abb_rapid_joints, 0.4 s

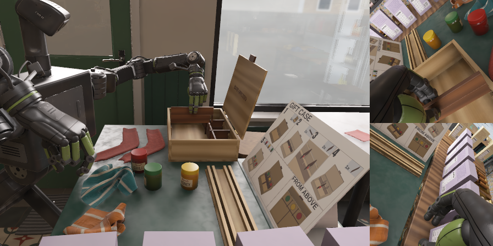R joints 131 82 -87 135 102 -88 42, 320 -263 1051, -1 1 -100, 97 26 0, 28, tips 15 25 124, 24 69 125, 6 69 125, -10 40 66, -22 39 59. L joints 83 89 -70 93 125 -84 -61, 377 426 948, 1 -4 -100, -38 92 -4, 1, tips 15 -39 124, 24 -55 125, 6 -55 125, -10 -43 56, -22 -42 51. Torso joints 311. Base. Camera 666 -646 1347, -27 88 -38, 95 30 4
T_ROB_R: MoveAbsJ [130.7,81.7,-86.7,135.2,101.8,-87.7,42.1], vmax, fine, tool0;
T_ROB_R: g_MoveTo 28.4;
T_ROB_R: Set_thumb [15.2,25.1,124.0];
T_ROB_R: Set_index [24.2,68.6,125.0];
T_ROB_R: Set_middle [5.9,68.6,124.8];
T_ROB_R: Set_ring [-9.9,40.3,65.9];
T_ROB_R: Set_little [-21.6,39.2,59.4];
T_ROB_L: MoveAbsJ [83.4,89.2,-70.3,93.4,125.4,-84.5,-61.0], vmax, fine, tool0;
T_ROB_L: g_MoveTo 1.3;
T_ROB_L: Set_thumb [14.6,-39.0,124.0];
T_ROB_L: Set_index [23.5,-55.1,125.0];
T_ROB_L: Set_middle [6.0,-55.5,125.2];
T_ROB_L: Set_ring [-9.7,-43.1,55.8];
T_ROB_L: Set_little [-21.8,-41.6,51.1];
Set_torso [311.5];
Set_base [0.0,0.0,0.0];

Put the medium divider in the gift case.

T_ROB_R: g_MoveTo 28.3;
T_ROB_R: Set_thumb [15.1,25.3,123.7];
T_ROB_R: Set_index [24.2,68.2,124.8];
T_ROB_R: Set_ring [-9.9,40.3,66.0];
T_ROB_R: Set_little [-21.3,39.0,58.8];
T_ROB_L: MoveAbsJ [82.5,89.4,-70.8,93.6,125.4,-83.3,-61.8], vmax, fine, tool0;
T_ROB_L: g_MoveTo 0.0;
T_ROB_L: Set_thumb [17.8,-52.8,119.0];
T_ROB_L: Set_index [22.0,-47.7,122.0];
T_ROB_L: Set_middle [5.6,-49.6,122.2];
T_ROB_L: Set_ring [-10.2,-42.7,55.9];
T_ROB_L: Set_little [-21.3,-41.2,51.5];
